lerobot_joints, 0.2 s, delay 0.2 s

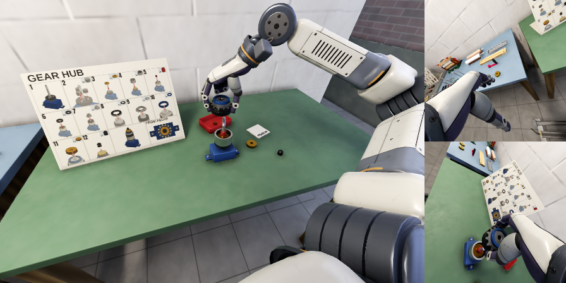R joints 136 80 -109 113 111 -73 -4, 454 -319 1049, 0 1 -100, 77 64 1, 50, tips 15 14 124, 25 78 125, 7 79 125, -10 42 56, -22 41 51. L joints -50 82 95 110 93 -98 13, 376 499 1090, 0 0 -100, -100 0 0, 96, tips 15 12 123, 21 -106 124, 4 -106 125, -13 -107 122, -28 -104 102. Torso joints 572. Base. Head -36 41. Camera 119 -49 1292, 62 -44 -65, -58 -81 0
{"right_j1.pos": 136.2, "right_j2.pos": 79.6, "right_j3.pos": -109.5, "right_j4.pos": 113.3, "right_j5.pos": 111.0, "right_j6.pos": -73.3, "right_j7.pos": -4.0, "right_grip.pos": 52, "right_thumb_x.pos": 14.9, "right_thumb_y.pos": 13.8, "right_thumb_z.pos": 124.4, "right_index_x.pos": 24.9, "right_index_y.pos": 78.1, "right_index_z.pos": 125.2, "right_middle_x.pos": 6.5, "right_middle_y.pos": 79.4, "right_middle_z.pos": 125.0, "right_ring_x.pos": -9.7, "right_ring_y.pos": 42.4, "right_ring_z.pos": 56.3, "right_little_x.pos": -21.9, "right_little_y.pos": 41.4, "right_little_z.pos": 51.1, "left_j1.pos": -49.6, "left_j2.pos": 82.5, "left_j3.pos": 95.5, "left_j4.pos": 110.0, "left_j5.pos": 92.7, "left_j6.pos": -98.4, "left_j7.pos": 12.7, "left_grip.pos": 100, "left_thumb_x.pos": 15.0, "left_thumb_y.pos": 12.0, "left_thumb_z.pos": 123.1, "left_index_x.pos": 21.1, "left_index_y.pos": -105.7, "left_index_z.pos": 124.2, "left_middle_x.pos": 4.0, "left_middle_y.pos": -106.2, "left_middle_z.pos": 125.3, "left_ring_x.pos": -12.6, "left_ring_y.pos": -106.9, "left_ring_z.pos": 121.5, "left_little_x.pos": -28.2, "left_little_y.pos": -104.4, "left_little_z.pos": 102.2, "t1.pos": 571.9, "forward.pos": 0.0, "left.pos": 0.0, "turn_left.pos": 0.0, "pan.pos": -35.5, "tilt.pos": 40.7}

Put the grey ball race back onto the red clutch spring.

{"right_j1.pos": 133.1, "right_j2.pos": 82.8, "right_j3.pos": -110.2, "right_j4.pos": 114.6, "right_j5.pos": 108.6, "right_j6.pos": -71.5, "right_j7.pos": -6.6, "right_grip.pos": 37, "right_thumb_x.pos": 17.1, "right_thumb_y.pos": 43.4, "right_thumb_z.pos": 117.5, "right_index_x.pos": 22.9, "right_index_y.pos": 62.5, "right_index_z.pos": 122.3, "right_middle_x.pos": 6.3, "right_middle_y.pos": 64.6, "right_middle_z.pos": 121.1, "right_ring_x.pos": -9.8, "right_ring_y.pos": 41.8, "right_ring_z.pos": 56.5, "right_little_x.pos": -21.6, "right_little_y.pos": 41.5, "right_little_z.pos": 51.1, "left_j1.pos": -49.6, "left_j2.pos": 82.4, "left_j3.pos": 95.5, "left_j4.pos": 110.0, "left_j5.pos": 92.7, "left_j6.pos": -98.4, "left_j7.pos": 12.6, "left_grip.pos": 100, "left_thumb_x.pos": 15.0, "left_thumb_y.pos": 12.0, "left_thumb_z.pos": 123.1, "left_index_x.pos": 21.1, "left_index_y.pos": -105.7, "left_index_z.pos": 124.2, "left_middle_x.pos": 4.0, "left_middle_y.pos": -106.2, "left_middle_z.pos": 125.3, "left_ring_x.pos": -12.6, "left_ring_y.pos": -106.9, "left_ring_z.pos": 121.5, "left_little_x.pos": -28.2, "left_little_y.pos": -104.4, "left_little_z.pos": 102.2, "t1.pos": 572.0, "forward.pos": 0.0, "left.pos": 0.0, "turn_left.pos": 0.0, "pan.pos": -35.5, "tilt.pos": 40.7}
